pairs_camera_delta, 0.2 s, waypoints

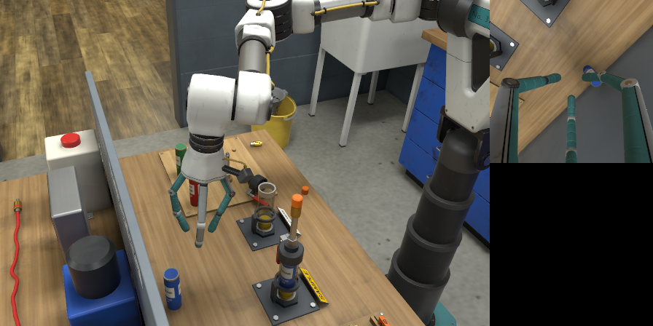R -92 137 901, -12 83 54, -82 23 -53, 43, tips 0 -28 200, 25 14 199, -24 14 200. Base. Camera 804, 2 -80 -60

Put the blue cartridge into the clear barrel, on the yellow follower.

position x=-36 y=+42 z=-20 rotation rx=-0.3 ry=+6.9 rz=+5.7 grip=+1 index index_x=-1 index_y=+0 index_z=+0 middle middle_x=+0 middle_y=+0 middle_z=+0
